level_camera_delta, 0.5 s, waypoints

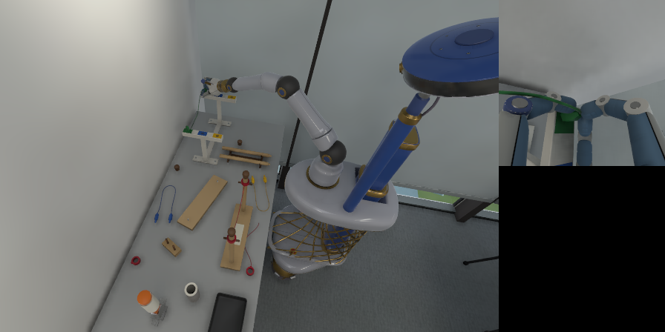R -202 940 1285, -67 51 55, 49 -26 84, 6, tips 0 -16 133, 6 4 129, -6 8 129. Base. Camera 1175, 4 78 62, 100 -5 0

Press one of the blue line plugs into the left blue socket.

R510486491500500500540t500485500i521511504m479508503 B500500500
